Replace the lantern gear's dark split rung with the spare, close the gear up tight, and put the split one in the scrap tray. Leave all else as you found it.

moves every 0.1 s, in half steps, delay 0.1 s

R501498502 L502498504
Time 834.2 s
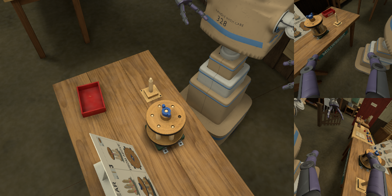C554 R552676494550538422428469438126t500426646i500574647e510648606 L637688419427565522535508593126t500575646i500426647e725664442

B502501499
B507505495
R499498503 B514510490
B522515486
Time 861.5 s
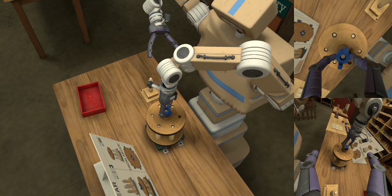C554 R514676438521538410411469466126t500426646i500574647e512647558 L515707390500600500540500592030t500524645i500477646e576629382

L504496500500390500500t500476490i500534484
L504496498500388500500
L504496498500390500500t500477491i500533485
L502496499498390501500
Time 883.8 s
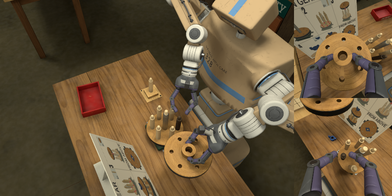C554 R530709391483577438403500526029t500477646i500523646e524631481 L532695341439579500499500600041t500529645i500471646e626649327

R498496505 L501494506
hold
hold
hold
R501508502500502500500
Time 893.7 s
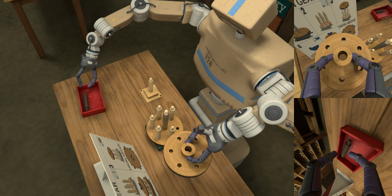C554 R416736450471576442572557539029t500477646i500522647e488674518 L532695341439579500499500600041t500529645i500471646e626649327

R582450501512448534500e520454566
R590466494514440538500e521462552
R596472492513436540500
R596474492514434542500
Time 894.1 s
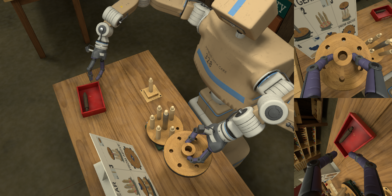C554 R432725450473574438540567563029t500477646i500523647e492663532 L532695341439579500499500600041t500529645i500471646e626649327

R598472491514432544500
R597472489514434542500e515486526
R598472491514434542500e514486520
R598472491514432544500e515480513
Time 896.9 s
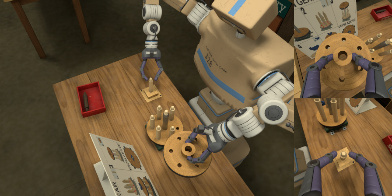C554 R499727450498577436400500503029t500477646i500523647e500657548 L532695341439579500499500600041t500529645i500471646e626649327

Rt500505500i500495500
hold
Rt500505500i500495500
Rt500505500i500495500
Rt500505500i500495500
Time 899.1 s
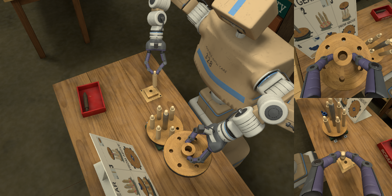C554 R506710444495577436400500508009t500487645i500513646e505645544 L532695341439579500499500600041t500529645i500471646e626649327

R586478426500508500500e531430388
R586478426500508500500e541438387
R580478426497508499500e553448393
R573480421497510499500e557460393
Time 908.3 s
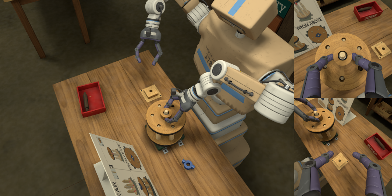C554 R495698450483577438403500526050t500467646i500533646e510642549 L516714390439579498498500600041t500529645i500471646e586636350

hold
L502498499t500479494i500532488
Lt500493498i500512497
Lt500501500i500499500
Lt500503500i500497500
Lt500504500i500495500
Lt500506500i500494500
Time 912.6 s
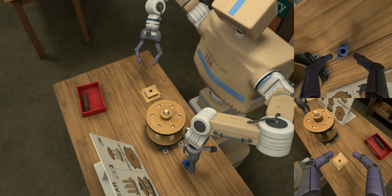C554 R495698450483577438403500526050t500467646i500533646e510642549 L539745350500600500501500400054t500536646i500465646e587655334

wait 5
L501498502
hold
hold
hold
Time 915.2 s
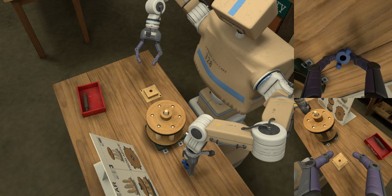C554 R495698450483577438403500526050t500467646i500533646e510642549 L539754350500600500501500400031t500525645i500477645e585661333

Lt500473488i500537482
Lt500473489i500536483
Lt500474489
L500496500
L500486500
L503472501498498501500
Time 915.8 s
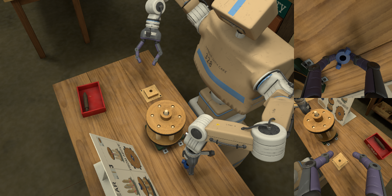C554 R495698450483577438403500526050t500467646i500533646e510642549 L539754350500600500501500400031t500524645i500476645e585661333

L504450503500486500500t500475490i500535484
L503430501500472500500
L500410500500458500500e514452515
L503400501500446500500e517438525
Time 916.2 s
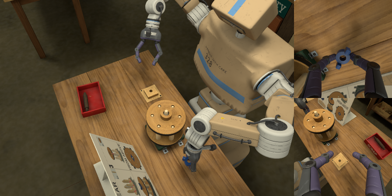C554 R495698450483577438403500526050t500467646i500533646e510642549 L539743350499600500515500401031t500524645i500476646e587656334

L504394503500442500500e516430534
L504392503501440497500e515432541
L498392505502436499500e511434550
L493396514500434500500e504436560
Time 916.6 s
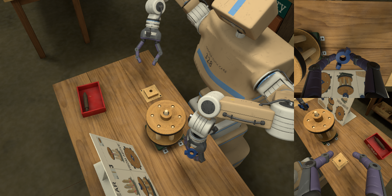C554 R495698450483577438403500526050t500467646i500533646e510642549 L539721350500600500555500417031t500524645i500476646e592642340

L485408529499432498500e490446567
L475418545500426500500e478454575
L464442564500428500500e466470576
L457460578500430500500e455482577
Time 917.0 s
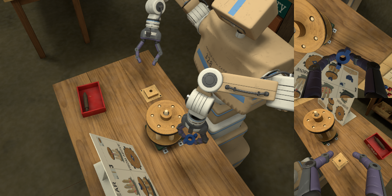C554 R495698450483577438403500526050t500467646i500533646e510642549 L534702357500600499589500454031t500524645i500476646e592630353

L451476588502432499500e450492577
L449488589501438502500e447504574
L449492589501440502500e448512576
L451496588501442502500e447518579
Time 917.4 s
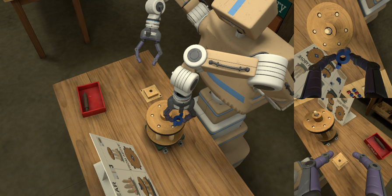C554 R495698450483577438403500526050t500467646i500533646e510642549 L523698376500600499600500500031t500524645i500476646e582628369

L458504573501450502500
L469514557501462502500
L484522527501480502500
L497524508
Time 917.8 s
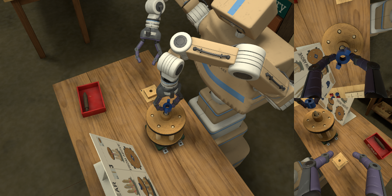C554 R494698450483577438403500526050t500467646i500533646e510642549 L515700390500600499595500533031t500524645i500476646e572632383

L504514498
hold
L504498500
hold
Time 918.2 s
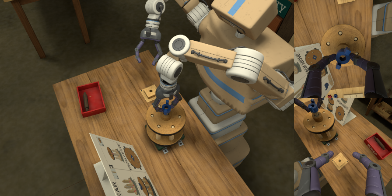C554 R495698450483577438403500526050t500467646i500533646e510642549 L514703390500600499594500533031t500524645i500476646e571634382

hold
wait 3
L505498497
hold
hold
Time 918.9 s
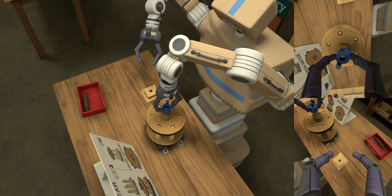C554 R495698450483577438403500526050t500467646i500533646e510642549 L515703390500600499594500533031t500524645i500476646e571634381

hold
L504506500
L504512500502498499500
L504514498
L504512498501508502500
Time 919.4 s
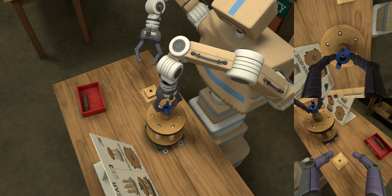C554 R495698450483577438403500526050t500467646i500533646e510642549 L515704390500600500594500534031t500524645i500476646e571634380

L506508499501546502500
L505502497500584500500
L504500498500604500500
L504500498500610500500t500477491i500534485e513484514
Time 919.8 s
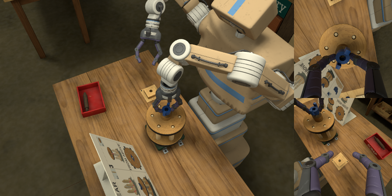C554 R495698450483577438403500526050t500467646i500533646e510642549 L515706390500600500600500503031t500523645i500476646e572634379

L504500498500610500500
L504500498500610500500
L504500498500610500500
L504500498501608502500e499500503
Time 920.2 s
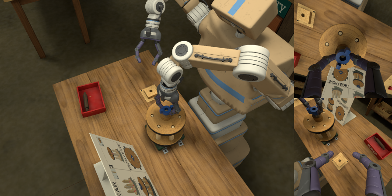C554 R495698450483577438403500526050t500467646i500533646e510642549 L515706390500600500572500430031t500523645i500476646e575630381

L502500499501612502500
L502500499500610500500e494504501
L503500501500612500500
L503500501500610500500e494506501
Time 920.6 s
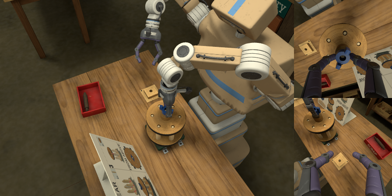C554 R495698450483577438403500526050t500467646i500533646e510642549 L515706390500600500500500400031t500523645i500476646e575629381

L503500501500612500500e493508499
L503500501500610500500e493508499
L503500501501610502500
L503500501501612502500e498502501
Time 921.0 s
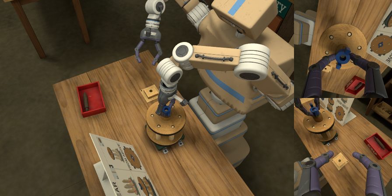C554 R495698450483577438403500526050t500467646i500533646e510642549 L515706389500600500428500430031t500524645i500476646e575630381

L503500501500610500500e494506501
L504500503500612500500e494506501
L504500503500612500500e496504502
L505500502500610500500e496502502
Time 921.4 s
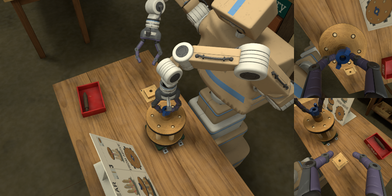C554 R494698450483577438403500526050t500467646i500533646e510642549 L514707390500600500400500504031t500524645i500476646e575630381

L505500502500610500500e496502500
L505500502500610500500e496504500
L505500502500610500500e496506500
L505500502500612500500
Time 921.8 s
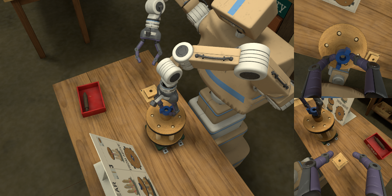C554 R494698450483577438403500526050t500467646i500533646e510642549 L514707390500600500433500574031t500524645i500476646e575630382

L504500500502612499500e497502499
L506500499502612499500e494506496
L506500499500610500500
L506500499500604500500
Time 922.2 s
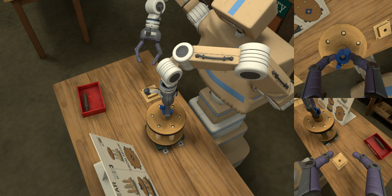C554 R495698450483577438403500526050t500467646i500533646e510642549 L514707390500600500507500600031t500523645i500476646e575629382

L506500499500566500500
L504500500500526500500
hold
hold
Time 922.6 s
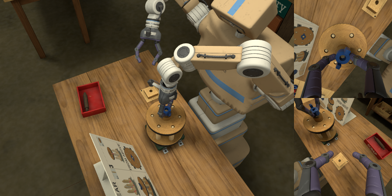C554 R495698450483577438403500526050t500467646i500533646e510642549 L515707390500600500554500584031t500523645i500476646e577628383

Lt500483494i500526491
Lt500494499i500509498
Lt500501500i500499500
Lt500503500i500497500
Lt500505500i500496500
L504498498t500518500i500484500
Lt500515500i500484500
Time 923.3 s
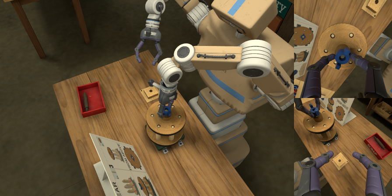C554 R495698450483577438403500526050t500467646i500533646e510642549 L515707390500600500554500584038t500527645i500472646e577628383

Li500489500
Lt500503500i500497500
hold
L504498498500492500500
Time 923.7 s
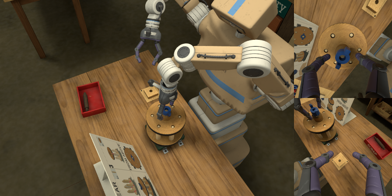C554 R495698450483577438403500526050t500467646i500533646e510642549 L515707390500600500554500584066t500542646i500458646e577628383

L504498498500456500500
L503498501501416502500
L503498501501392502500
L504498498500390500500e478522486
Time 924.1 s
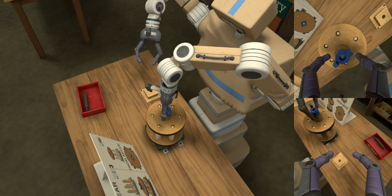C554 R495698450483577438403500526050t500467646i500533646e510642549 L515707390500600500516500599066t500542646i500459646e576629382

L504498498500388500500
L504498500500388500500
L504498500500390500500
L504498498502390499500e486514502
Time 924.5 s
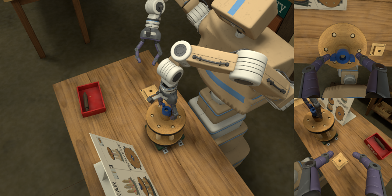C554 R494698450483577438403500526050t500467646i500533646e510642549 L515707390499600500439500579066t500542646i500459646e572633378

L504498498501390497500e492508506
L504498498499388498500e495502509
L504498500498390501500e496502506
L504498500500390500500e497504504
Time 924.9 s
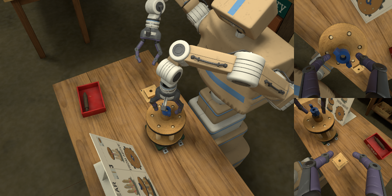C554 R495698450483577438403500526050t500467646i500533646e510642549 L515707390500600500401500511066t500542646i500459646e571634378

L504498498500390500500e495504503
L504498498500388500500e495502503
L504500500500388500500e497502504
L504498500500390500500e497504504
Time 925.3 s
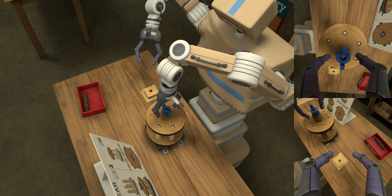C554 R495698450483577438403500526050t500467646i500533646e510642549 L515707390500600500423500436066t500542646i500459646e571634378

L504498498500388500500e495504504
L502498499500390500500e495502504
L502498499500388500500e497502504
L504498500500390500500e496504502
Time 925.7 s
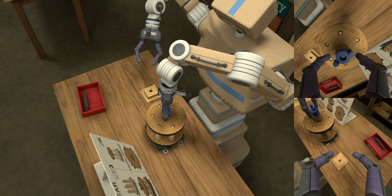C554 R495698450483577438403500526050t500467646i500533646e510642549 L515707390500600500493500400066t500542646i500459646e571634378

L504498500500388500500e498504501
L504498498500392500500e499502503
L504498498500390500500e497504504
L504498498500388500500t500496500i500504500e497504504
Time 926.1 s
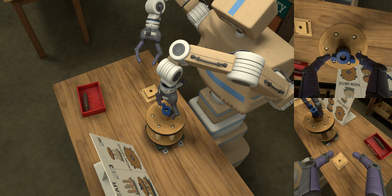C554 R495698450483577438403500526050t500467646i500533646e510642549 L515707390500600500567500426066t500542646i500459646e571634379

L504498500501388502500t500492500i500511499e498502501
L504498500501392502500t500496500i500504500e497502499
L504498498500390500500t500491499i500513498e496504502
L504498498500394500500t500502500i500497500
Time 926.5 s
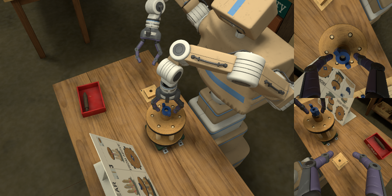C554 R495698450483577438403500526050t500467646i500533646e510642549 L515707390500600500600500497054t500536646i500465646e571634378

L504498500500432500500i500496501
hold
L504498498500496500500
Lt500494500i500506500
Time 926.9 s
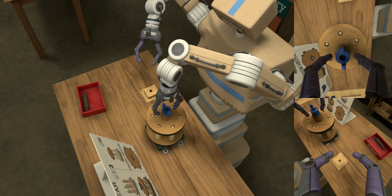C554 R494698450483577438403500526050t500467646i500533646e510642549 L515707390500600500593500537058t500538646i500463647e570635378

Lt500488501i500512500
Lt500488500i500512499
Lt500499500i500502500
Lt500492498i500513497
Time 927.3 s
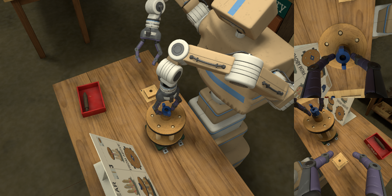C554 R495698450483577438403500526050t500467646i500533646e510642549 L515707390500600500593500537037t500527646i500473647e570635378

Lt500482494i500527490
Lt500472489i500540481
Lt500473489i500539481
L504498500501508502500t500473488i500540480
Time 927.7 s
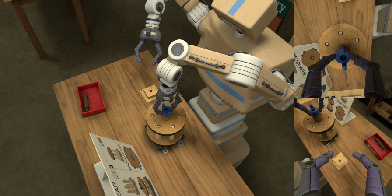C554 R494698450483577438403500526050t500467646i500533646e510642549 L515707390500600500593500537032t500524645i500476646e570635378

L504498500501544502500t500474489i500539481
L504496500500582500500i500538482
L503498501500602500500t500475490e512484516
L503498501500606500500
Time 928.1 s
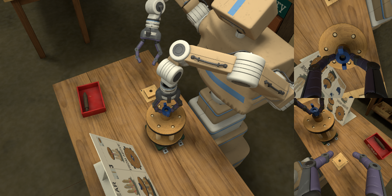C554 R495698450483577438403500526050t500467646i500533646e510642549 L515707390500600500600500498032t500524645i500476646e571634378

L504496500500608500500
L504498500500606500500t500476490i500537483
L504498500500606500500
L504498500500606500500e502498504
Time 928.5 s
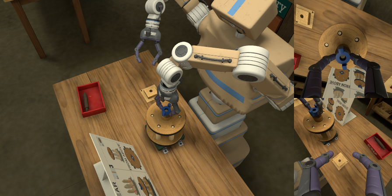C554 R494698450484577438403500526050t500467646i500533646e510642549 L515707390500600500569500428032t500524645i500476646e574631381

L504498500502604499500i500536483
L504498500502608499500e498502501
L504498500501608502500e496504500
L504498500501606502500e495506498
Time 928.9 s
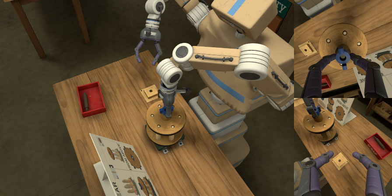C554 R494698450483577438403500526050t500467646i500533646e510642549 L515707390500600500499500400032t500524645i500476646e575630381

L504498500500608500500
L504498500500606500500e495502503
L504498500500608500500e493504499
L504498500500606500500e493506499
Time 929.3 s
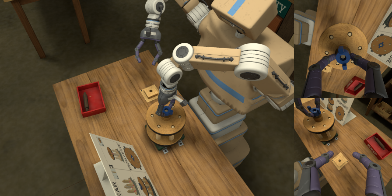C554 R494698450483577438403500526050t500467646i500533646e510642549 L515707390500600500429500430032t500524645i500476646e575630381

L504498500500606500500
L504498500501606502500e496504500
L504498500501608502500
L504498500500606500500e496504500
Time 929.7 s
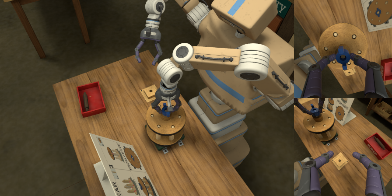C554 R495698450483577438403500526050t500467646i500533646e510642549 L515708390500600500400500499032t500524645i500476646e575630381

L504498500500608500500e492506502
L504498500500606500500
L504498500500604500500e496504502
L504498500500600500500t500482494i500528489e492508497
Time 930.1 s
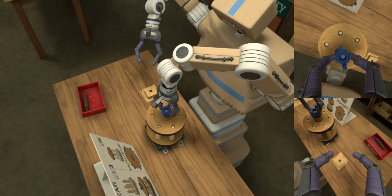C554 R495698450484577438403500526050t500467646i500533646e510642549 L515708390500600500429500570032t500524645i500476646e576629381

L504498500500564500500t500494498i500510497
Lt500501500i500499500
Lt500503500i500497500
Lt500505500i500496500
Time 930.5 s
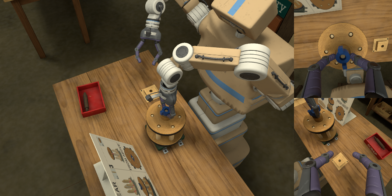C554 R495698450483577438403500526050t500467646i500533646e510642549 L515708390500600500460500592035t500526645i500474646e575630381

Lt500517500i500484500
Lt500514501i500484500
Li500489500
hold
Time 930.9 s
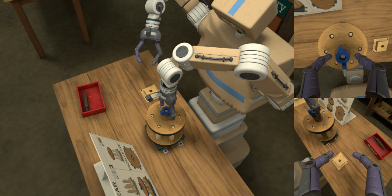C554 R495698450483577438403500526050t500467646i500533646e510642549 L515708390500600500459500591064t500540646i500460647e575630381

Lt500501500
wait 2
L504496498501456502500
L504496498501410502500
L504498498502388499500
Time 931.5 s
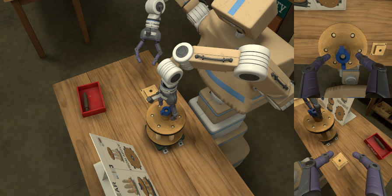C554 R495698450483577438403500526050t500467646i500533646e510642549 L515707390500600500441500581067t500542646i500458646e575630381

L502498499500388500500
L503498501500386500500
L504498500499386498500
L504498500499388498500e489512505
